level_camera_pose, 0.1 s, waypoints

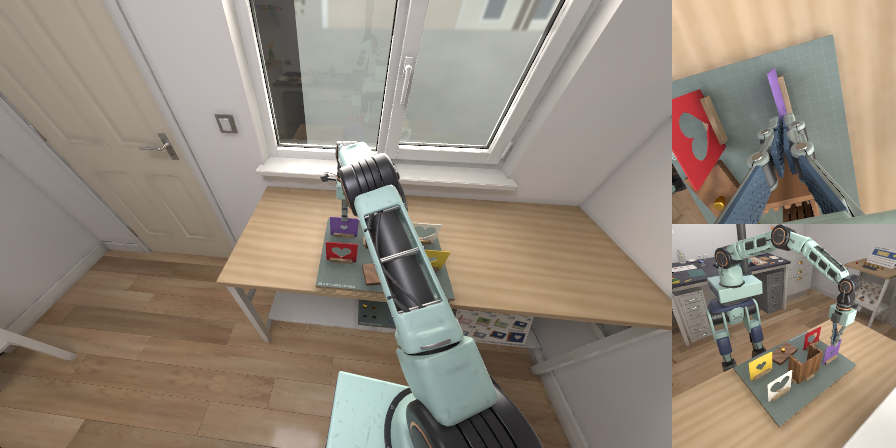R 36 628 660, 0 100 1, 11 -1 99, 1. Base. Camera 767, 0 71 70, 100 0 0
R509657415500600501511499599001 B500500500

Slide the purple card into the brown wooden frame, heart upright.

R509649415500600500510499600000
